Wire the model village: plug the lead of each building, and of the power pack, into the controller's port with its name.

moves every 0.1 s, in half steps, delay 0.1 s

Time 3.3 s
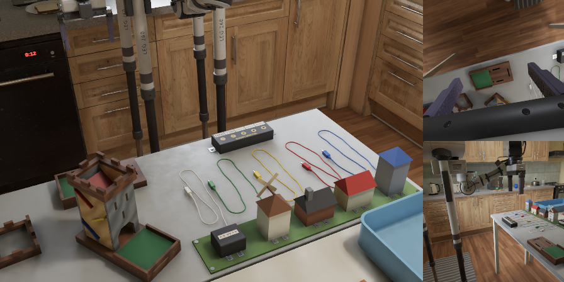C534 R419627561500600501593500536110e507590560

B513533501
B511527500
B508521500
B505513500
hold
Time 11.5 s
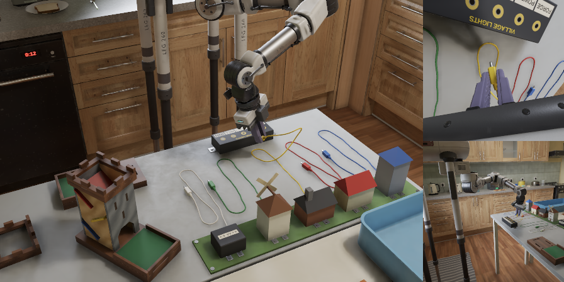C534 R535697544529595510555475579012e581609596

R510488547480478470500
R509488546482480469500
R509486546482480469500
R509486546483478470500
R509488546481478472500
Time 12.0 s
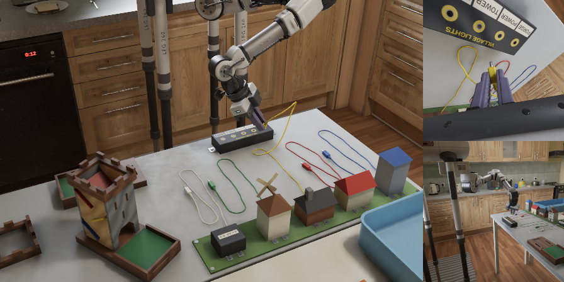C534 R538693557555583501531478592012e578604594

R511490544480480470500e468490461
R508492541482480469500e457482450
R506494538482478469500e454494445
R502502533483478470500e451506442
R501508524482482473500e446508441
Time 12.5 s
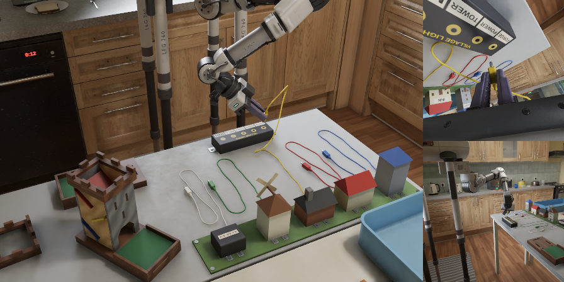C534 R541691568575566500509489599012e570601584

R498514514485484476500e441504442
R498514507488486481500e443502450
R497510502494492489500e462502469
hold
hold
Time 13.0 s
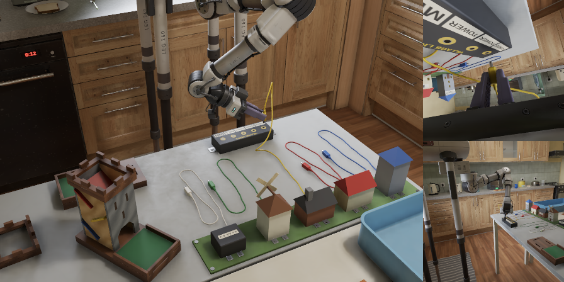C534 R541694572586551504496500600012e557603571

hold
R502510496
R504520495498498501500
R502524496
R499522498
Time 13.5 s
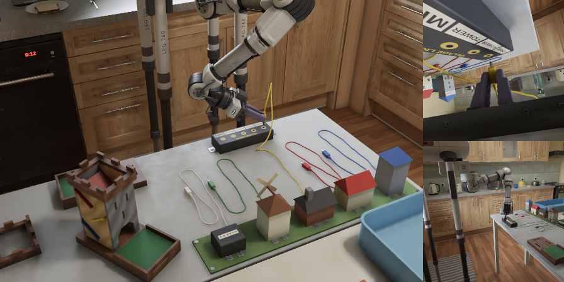C534 R541696571586551504495500600012e557604570

R498518501
R500518500
R500522500
R500524500
hold
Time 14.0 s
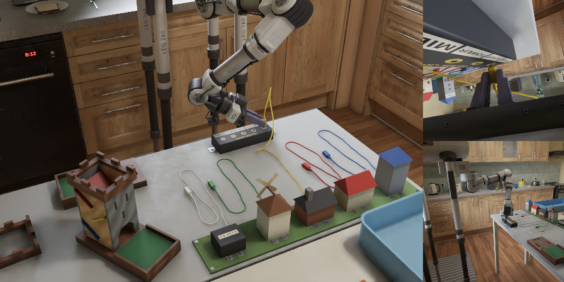C534 R541699571586550504495501600012e556608569

hold
R500506500
R500500500
R500498500
hold
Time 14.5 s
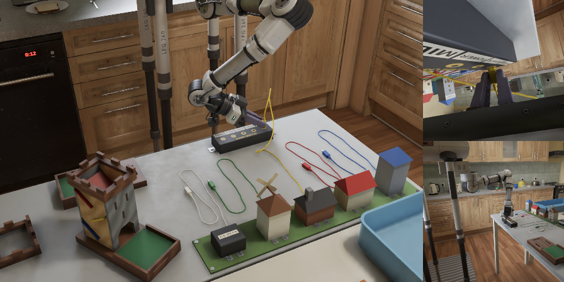C534 R541700571586551504495500600012e556608569

hold
hold
R500498500500500500528
hold
hold
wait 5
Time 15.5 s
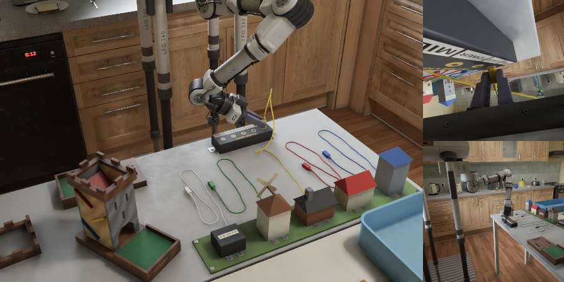C534 R541700571585552504495500600017e556607569

R498500501
hold
hold
hold
R472494493504506509500
R446486485510510517500
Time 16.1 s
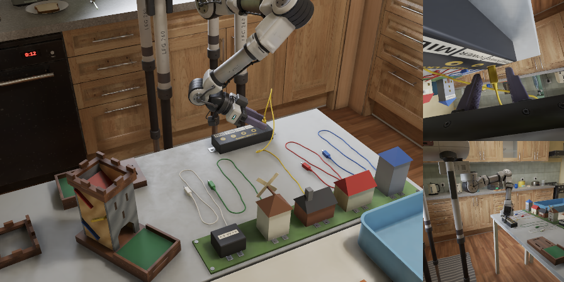C534 R541699571585552504495500600040e556607569

R438484471515516524500
R448486461516518525500
R459490456517520530500
R464490455518520531500e525480526
R465490454518520531500
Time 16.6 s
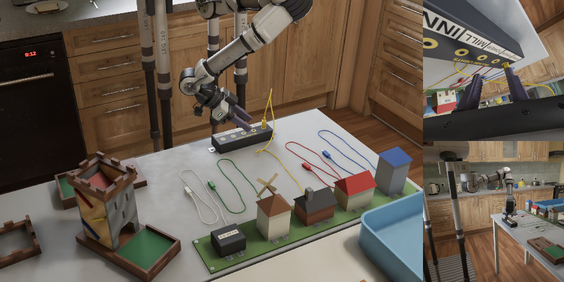C534 R528696564574567501509489599040e556601570

R465490454517518530500
R465492454517518530500
R467492452517520530500
R467492452518520531500
R466492451518520531500
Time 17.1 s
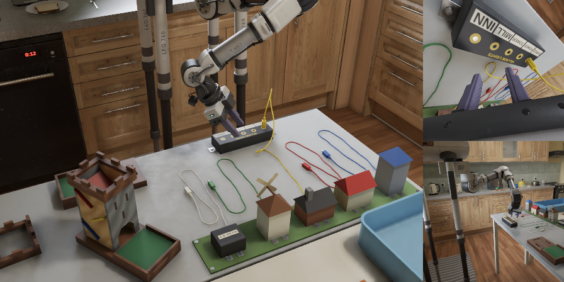C534 R519694552554584502530478593040e561599576

R462494449517520530500
R459496446517520530500
R458496444517520530500
R456498441518520531512
R453500438517520530500
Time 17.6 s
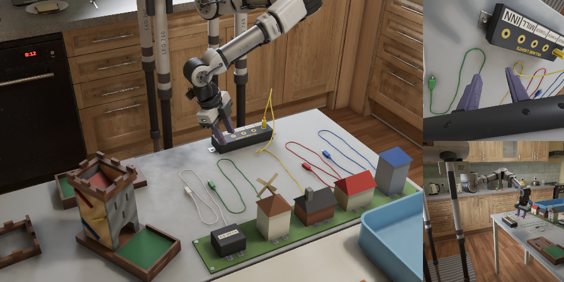C534 R509692539531595509551475582040e564603576

R451502434517518530500
R447504430517520530500
R446504425518520531500
R444508422518520531500
R444510422517518530500
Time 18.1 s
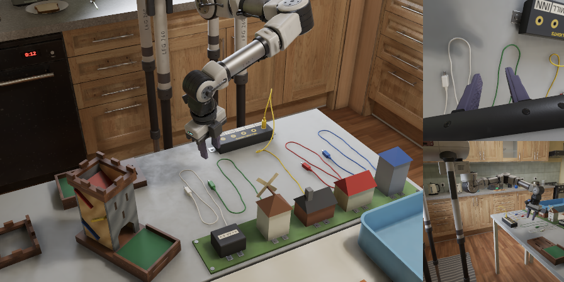C534 R496692522507597522570480568040e557615569

R448512427517520530500
R451514434517520530500
R460522450517520530500
R469528466516518528500
R485534484514516525500
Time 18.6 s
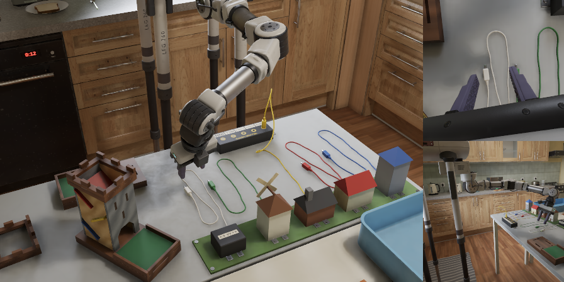C534 R484695505487592537585491552052e540628558

R493532498510512520500
R498520501507508512500
hold
hold
hold
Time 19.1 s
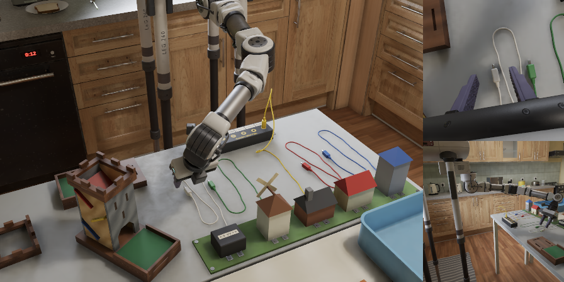C534 R481701503477585547590500544052e532636556

R500478500500500500540
R500456500500500500540
R500448500500500500540
R500456500500500500540
R500474500500500500540
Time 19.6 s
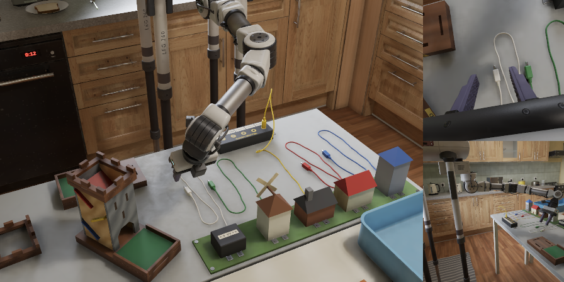C534 R481695503477586547590500544052e534632556

R502490499500500500536
R500500500
hold
hold
hold
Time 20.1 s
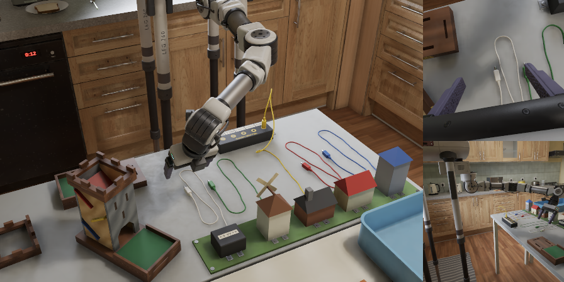C534 R481691503477586547590500544100e534631556

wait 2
R500526500500498500460
R501550502500496500460
R500562503500496500460
R498550501
R497530500499500498460
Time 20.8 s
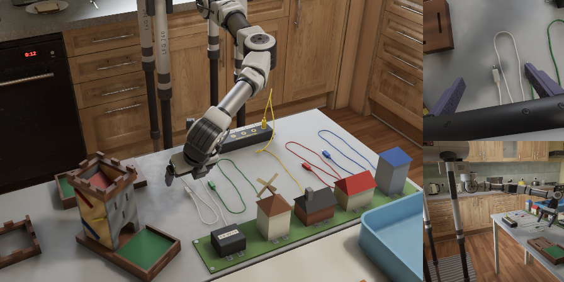C534 R481699503477585546589500545094e534635556

R500512500499500498473
hold
hold
hold
hold
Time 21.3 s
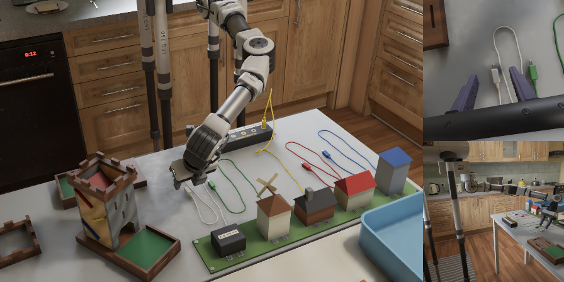C534 R481703503477586546589500545052e533637556

hold
R500476500500500500540
R500456500500500500540
R500446500500500500540
R500456500501500502540
R499474498501500502527
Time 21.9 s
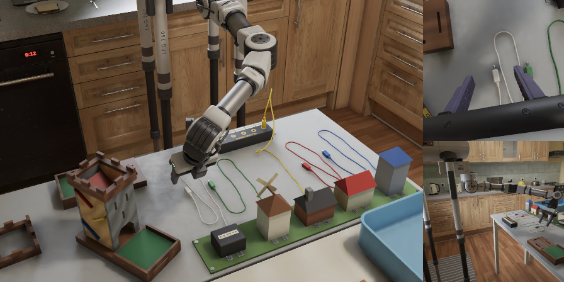C534 R481696503477586546589500545073e534633556

hold
hold
R500500500
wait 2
R500522500500500500460
R500542500500500500460
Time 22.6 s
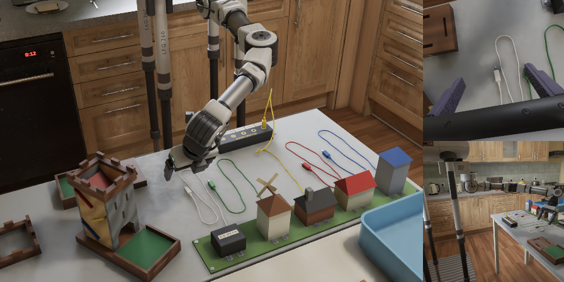C534 R481693503476586546589500545100e535632556

R501552502500500500460
R500544500
R500526500
R500510500499500498463
hold
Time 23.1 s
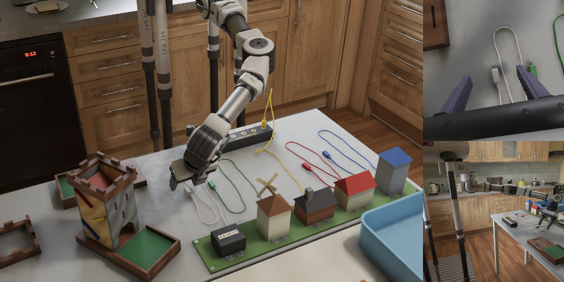C534 R481703503476585546589500545068e533637556

hold
hold
hold
hold
R500478500500500500540
R500456500500500500540
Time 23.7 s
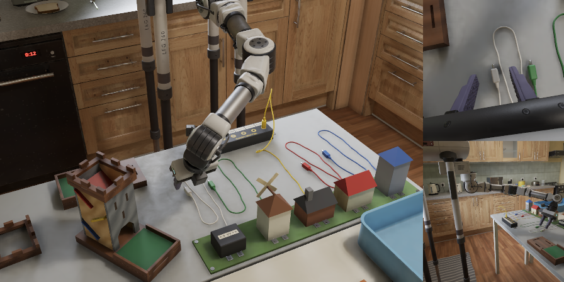C534 R481703503477586546589500545052e533637556

R500446500500500500540
R498456501501500502540
R500474500501500502540
R500490500500500500538
hold
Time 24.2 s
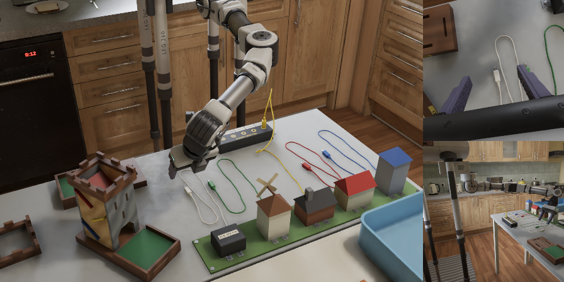C534 R481693503477586546589500545084e535632556

hold
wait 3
R500522500500500500460
R500544500500500500460
R500554500500500500460
R500544500
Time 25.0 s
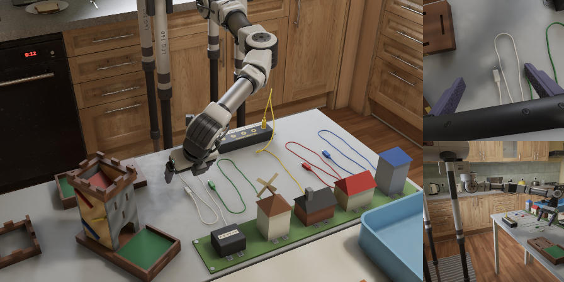C534 R481697503477586546589500545100e534634556

R500526500
R500510500500500500466
R500500500
hold
hold
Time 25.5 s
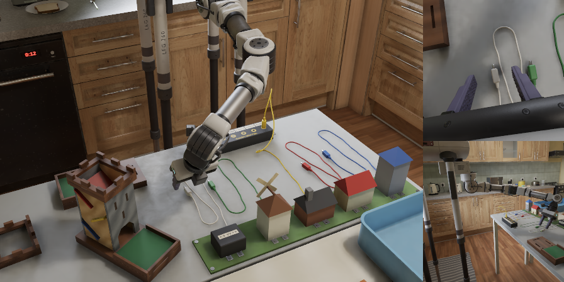C534 R481703503477586546589500545053e533637556

hold
hold
R500478500500500500540
R500456500500500500540
R500446500500500500540
R500456500500500500540
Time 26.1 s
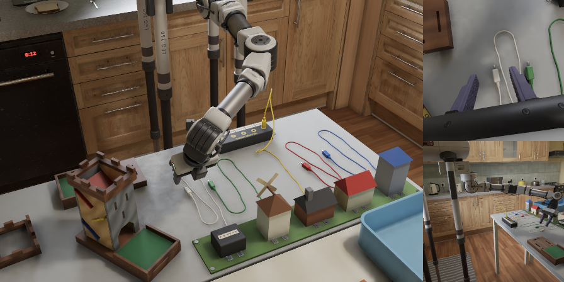C534 R481697503477586546589500546053e534635556

R500474500500500500540
hold
hold
hold
hold
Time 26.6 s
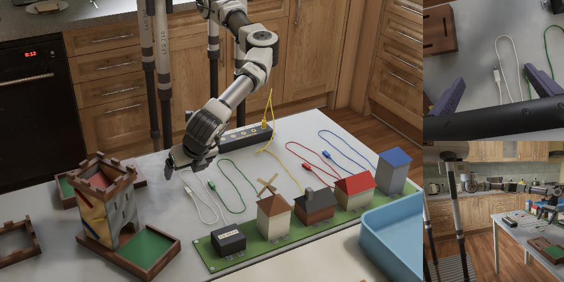C534 R481692503477586546589500545100e535632557

hold
R500524500500500500460
R500544500500500500460
R500554500500500500460
R500544500500500500500
R500526500
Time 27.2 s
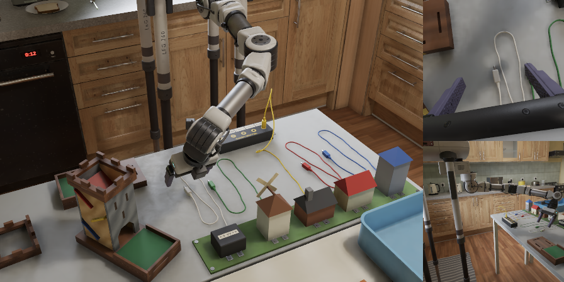C534 R481699503477586546589500546100e534635557

R500510500500500500466
hold
hold
hold
hold
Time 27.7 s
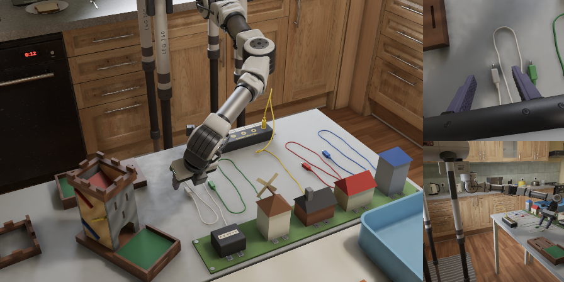C534 R481703503477586546589500545059e533637556

hold
hold
R500478500500500500540
R500456500500500500540
R500446500500500500540
R500458500500500500540
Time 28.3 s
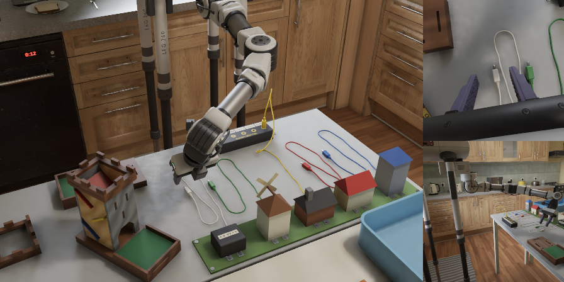C534 R481697503477586546589500546059e534635557

R500474500500500500534
hold
hold
hold
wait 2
R500522500500500500460
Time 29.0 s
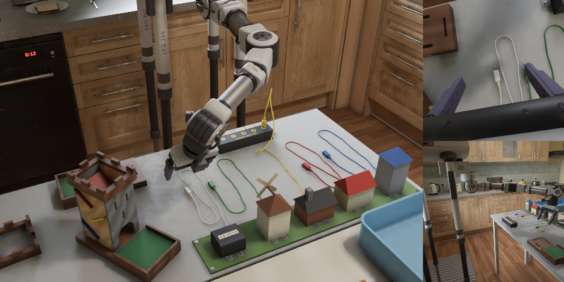C534 R481693503477586546589500545100e535632557

R500544500500500500460
R500554500500500500460
R500544500500500500461
R500526500
hold
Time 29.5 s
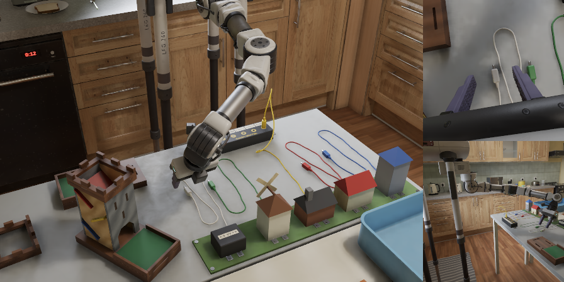C534 R481702503476586546589500545060e534637557

hold
hold
hold
hold
hold
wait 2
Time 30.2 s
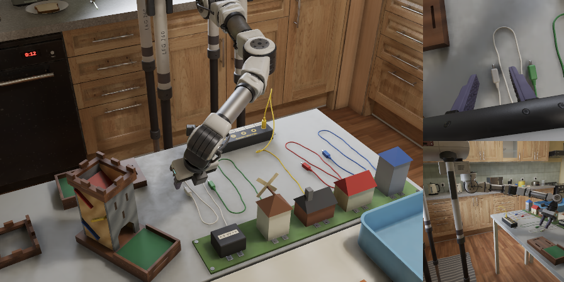C534 R481703503476586546589500546052e533637557

hold
R500478500500500500540
R500456500500500500540
R499448498500500500540e507466500
R500458500500500500540
R500474500500500500540
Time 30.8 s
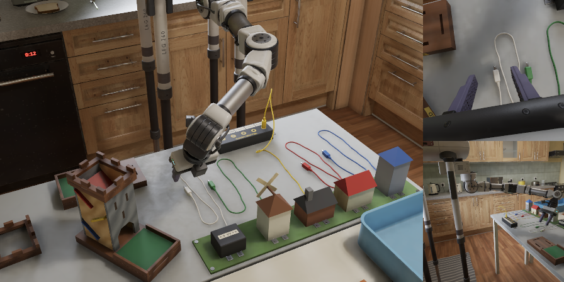C534 R481695503477586546589500546064e535634556

R500490500500500500529
hold
hold
hold
R500522500500500500460
R500544500500500500460
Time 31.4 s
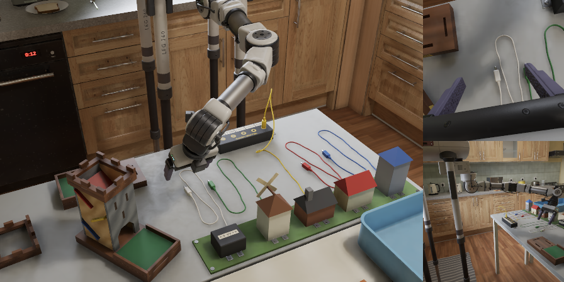C534 R481693503477586546589500546100e535631556

R500554500500500500460
R500546500500500500460
R500526500500500500469
hold
R500500500
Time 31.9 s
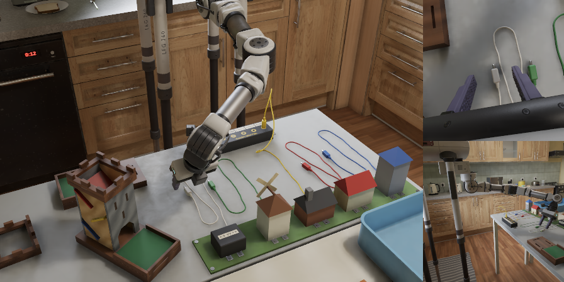C534 R481703503476586546589500546056e533636556

hold
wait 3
R500478500500500500540
R500456500500500500540
R500448500500500500540
R500456500500500500540
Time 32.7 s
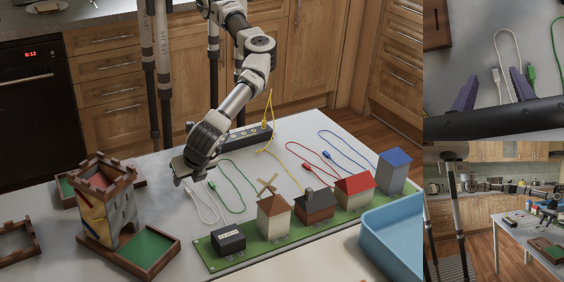C534 R481699503477586546589500546052e534634556

R500474500500500500538
R500490500
hold
hold
R500522500500500500460
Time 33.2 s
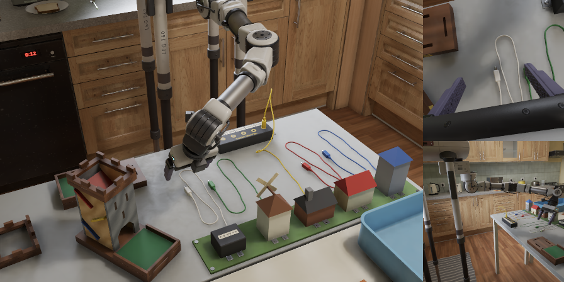C534 R481693503477586546589500546100e535631556

R500544500500500500460
R501552502500500500460
R500544500500500500460
R500524500500500500472
R498510501
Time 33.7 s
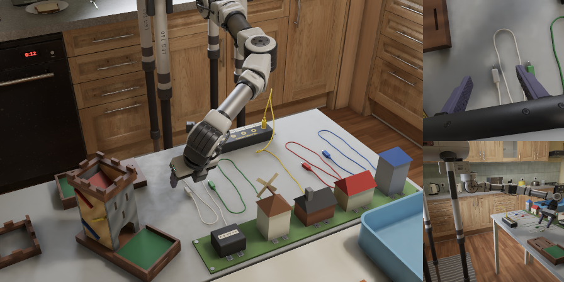C534 R481701503477586546589500546066e534636557

hold
hold
hold
hold
hold
R500478500500500500540
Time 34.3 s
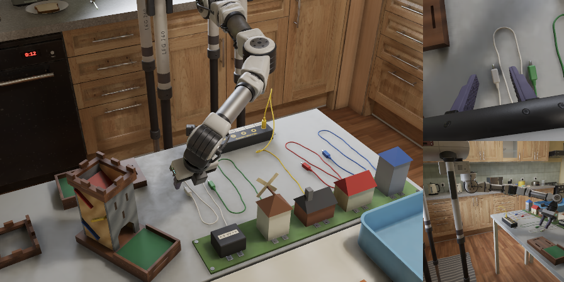C534 R481703503477586546589500546052e533637557

R500456500500500500540
R502446499500500500540
R500456500500500500540
R500474500500500500540
R500490500500500500528
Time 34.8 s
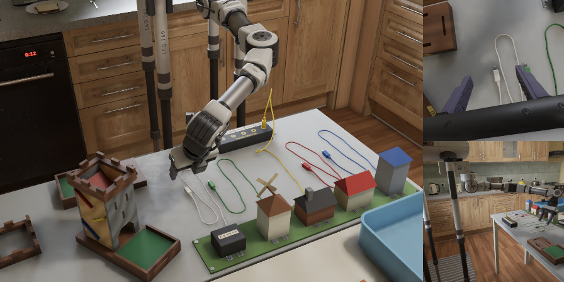C534 R481693503477586546589500546079e535632557

hold
hold
hold
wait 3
R500524500500500500460
R500546500500500500460
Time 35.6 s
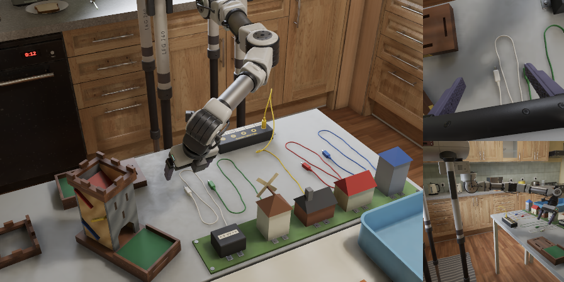C534 R481692503477586546589500546100e535632557

R498554501501500502460
R500544500
R500526500500500500467
hold
hold
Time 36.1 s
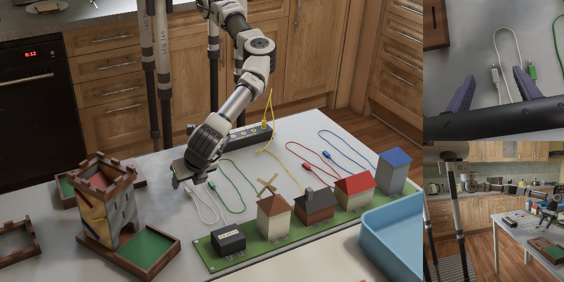C534 R481703503476585546589500546060e533637557

hold
hold
hold
hold
R502518499500500500468
R502534499
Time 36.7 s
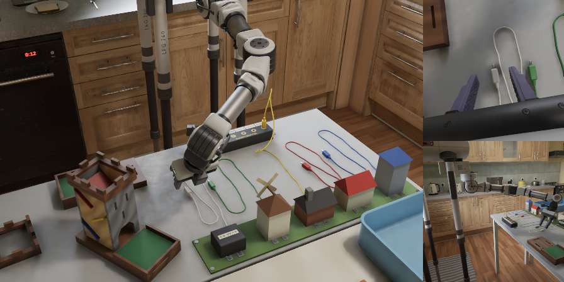C534 R481703503476586546589500546052e533637557

R500540500
R500530500
R500518500499500498500
hold
hold
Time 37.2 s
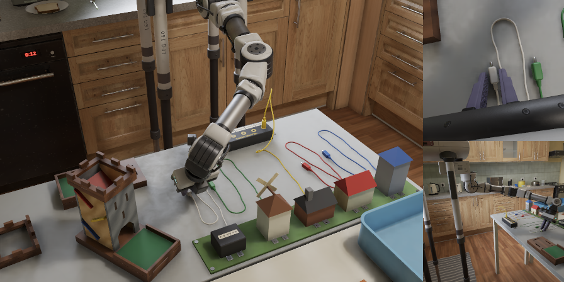C534 R482710503476586546589500546020e532641557

hold
R500500500500500500480
hold
hold
hold
hold
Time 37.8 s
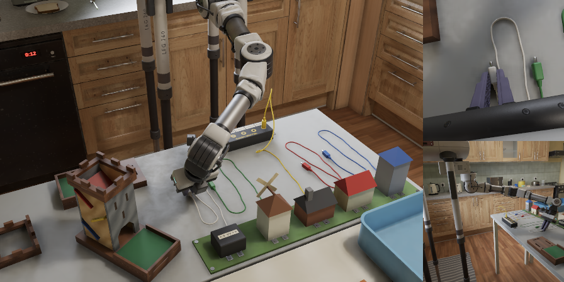C534 R481710503477586546589500546012e532640557

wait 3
R502474499495496494500
R506448501492492486500
R518438517486486478500
R526452538485482474500
R537464552483480470500e581440534
